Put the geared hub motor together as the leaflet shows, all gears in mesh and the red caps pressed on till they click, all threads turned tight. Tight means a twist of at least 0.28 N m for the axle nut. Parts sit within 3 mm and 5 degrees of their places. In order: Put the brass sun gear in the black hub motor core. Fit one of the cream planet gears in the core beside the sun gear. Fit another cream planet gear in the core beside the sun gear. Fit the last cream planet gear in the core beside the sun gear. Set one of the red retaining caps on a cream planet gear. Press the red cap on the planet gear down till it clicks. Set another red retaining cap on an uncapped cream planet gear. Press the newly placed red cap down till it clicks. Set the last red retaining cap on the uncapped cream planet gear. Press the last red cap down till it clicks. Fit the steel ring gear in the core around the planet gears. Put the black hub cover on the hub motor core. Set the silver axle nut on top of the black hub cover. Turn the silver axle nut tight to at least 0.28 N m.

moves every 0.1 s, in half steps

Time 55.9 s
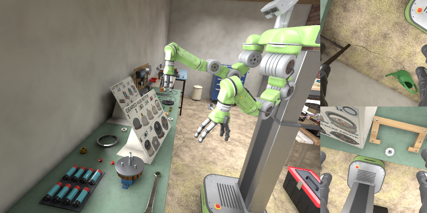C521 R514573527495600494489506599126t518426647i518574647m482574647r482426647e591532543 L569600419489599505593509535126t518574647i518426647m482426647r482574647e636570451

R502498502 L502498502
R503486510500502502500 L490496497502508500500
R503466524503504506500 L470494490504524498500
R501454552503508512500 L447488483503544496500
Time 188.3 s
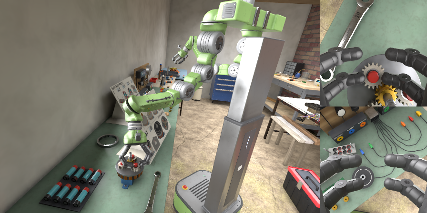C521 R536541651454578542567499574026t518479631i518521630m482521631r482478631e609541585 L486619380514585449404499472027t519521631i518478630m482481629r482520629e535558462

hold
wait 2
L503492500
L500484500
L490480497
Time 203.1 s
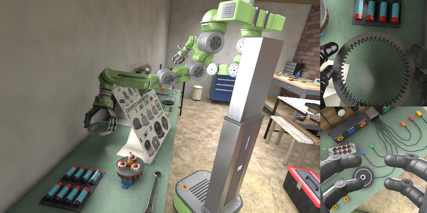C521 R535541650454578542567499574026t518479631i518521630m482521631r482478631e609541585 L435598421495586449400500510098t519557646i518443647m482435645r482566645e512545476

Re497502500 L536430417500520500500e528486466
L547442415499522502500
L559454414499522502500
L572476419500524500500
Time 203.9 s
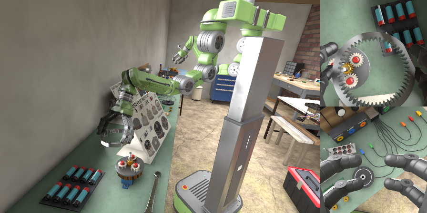C521 R536541650454578542567499574026t518479631i518521630m482521631r482478631e609542585 L462593391478586454409499542098t519557646i518443647m482435645r482566645e535551467

L586562467500514500500
L574576479500510500500
L558580484498508499500
L536568492
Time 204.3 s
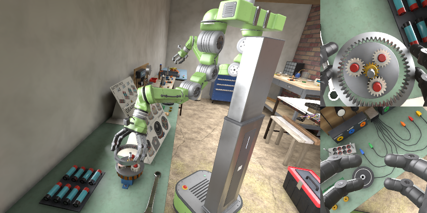C521 R536541651454578542567499574026t518479631i518521630m482521631r482478631e609542585 L476609386475586455413500549098t519557646i518443647m482435645r482566645e545558469

L517544498
L504518501
hold
hold
hold
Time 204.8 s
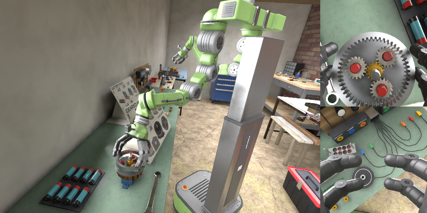C521 R536541651454578542567499574026t518479631i518521630m482521631r482478631e609542585 L477613386475586455413500548098t519557646i518443647m482435645r482566645e546560470

hold
hold
hold
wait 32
L502500501503500500500
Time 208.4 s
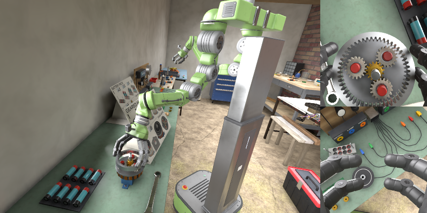C521 R536541651454578542567499574026t518479631i518521630m482521631r482478631e609542585 L477613386475586455413500548098t519557646i518443647m482435645r482566645e546560469

L502504501504500498500
L502506501504500498500
L502508501
L502508501
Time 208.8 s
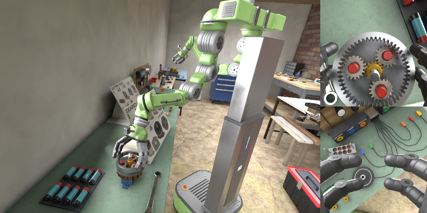C521 R536541650454578542567499574026t518479631i518521630m482521631r482478631e609542585 L476616386476587457413500548098t519557646i518443647m482435645r482566645e545560468

L503508500
L503508500
L504508501
L504506501
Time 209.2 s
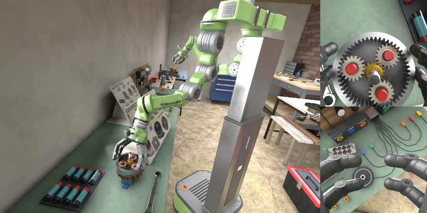C521 R536541651454578542567499574026t518479631i518521630m482521631r482478631e609542585 L476618386476587457413500548098t519557646i518443647m482435645r482566645e545560468

L503506500
L503502500
hold
hold
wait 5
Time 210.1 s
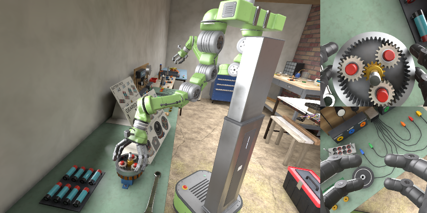C521 R536541651454578542567499574026t518479631i518521630m482521631r482478631e609542585 L476619386476587457413500548098t519557646i518443647m482435645r482566645e545560468

hold
hold
hold
hold
L503500500
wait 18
Lt500502500i500497500m500506501r500492502
Lt500508500i500492500m500501502r500497502
Lt500512500i500487500m500495502r500503503
Lt500510501i500486500m500492502r500507503
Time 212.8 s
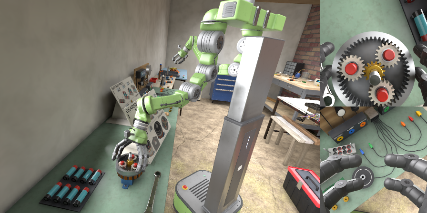C521 R536541651454578542567499574026t518479631i518521630m482521631r482478631e609542585 L476619386476587457413500548114t519565647i518435647m482432646r482568646e545560468

Lt500507501m500492501r500507502
Lt500505500m500497500r500503500
hold
hold
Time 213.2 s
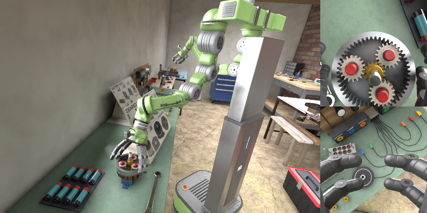C521 R536541651454578542567499574026t518479631i518521630m482521631r482478631e609542585 L476619386476587457413500548126t519573647i518426647m482426647r482574647e545560468

Lr500500499
L503496500
L503488500
L502474501
L500450503
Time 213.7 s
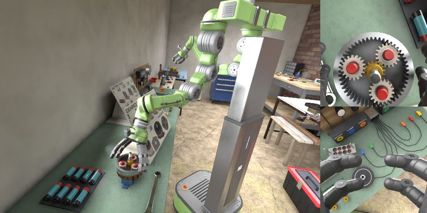C521 R536541651454578542567499574026t518479631i518521630m482521631r482478631e609542585 L476617386476587457413500548126t519574647i518426647m482426647r482574647e545560469

L496428505500502500500
L492408514
L485398523500504500500
L476398535500506500500
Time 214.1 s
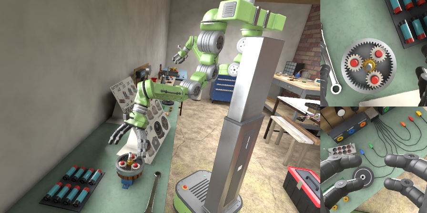C521 R536541651454578542567499574026t518479631i518521630m482521631r482478631e609542585 L474599389475587457413500550126t519574647i518426647m482426647r482574647e545556469

L469404547500506500500
L465410556500508500500
L463414562500508500500
L463420568500510500500
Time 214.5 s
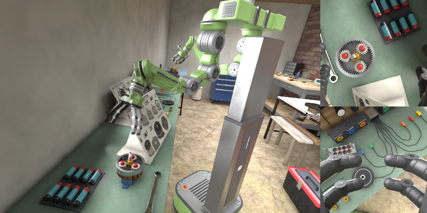C521 R536541651454578542567499574026t518479631i518521630m482521631r482478631e609542585 L467581401473587458416500555126t519574647i518426647m482426647r482574647e542551472

L461426574500510500500
L462432576500512500500
L461434581502512501500
L463438585500512503500
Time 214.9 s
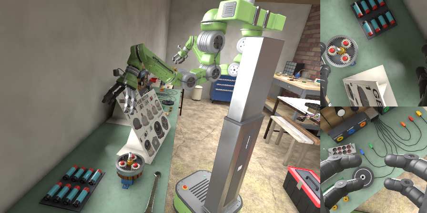C521 R536541651454578542567499574026t518479631i518521630m482521631r482478631e609542585 L458566417469586460421500561126t519574647i518426647m482426647r482574647e538545475

L466442587499514502500
L469448590500514500500
L469450592500514500500
L473452595502516501500
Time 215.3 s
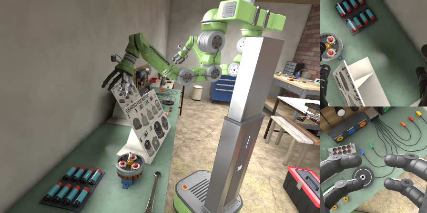C521 R536541651454578542567499574026t518479631i518521630m482521631r482478631e609542585 L450555436465586462427500569126t519574647i518426647m482426647r482574647e535541481

L476456597502516501500
L479458600502516501500e481488528
L482460602500518500500e480490530
L486464603500518500500e481492531
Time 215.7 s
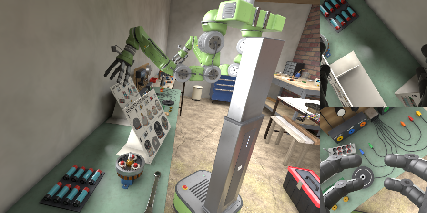C521 R536542651454578542567499574026t518479631i518521630m482521631r482478631e609542585 L445546457460586467436500577126t519574647i518426647m482426647r482574647e532538487

L491466604500518500500e487490533
L497472606502520501500e492490534
L503474608502520501500e496490535
L508480607501520498500e498494536
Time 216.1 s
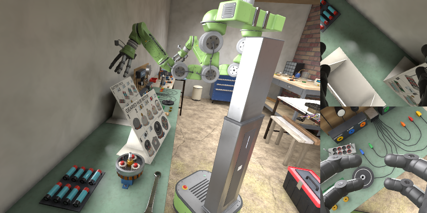C521 R536541651454578542567499574026t518479631i518521630m482521631r482478631e609542585 L443540480456585472447500585126t519574647i518426647m482426647r482574647e531536494

L513482608501520498500e498496536
L516486608502522501500
L520490609502522501500
L527494606500522500500
